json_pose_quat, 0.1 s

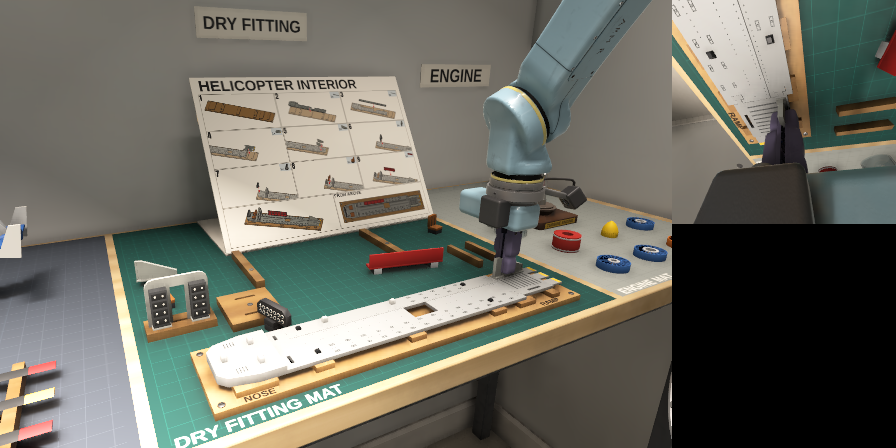R 417 -172 38, 0 0 -100, 100 1 0, 2. Camera 15 300 287, 84 -44 -32, -47 -88 1
{"arm": {"position": [0.417, -0.172, 0.038], "rotation": [0.003, -0.704, -0.710, 0.000], "gripper": 0.002}}

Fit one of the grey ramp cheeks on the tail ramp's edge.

{"arm": {"position": [0.417, -0.172, 0.037], "gripper": 0.012}}
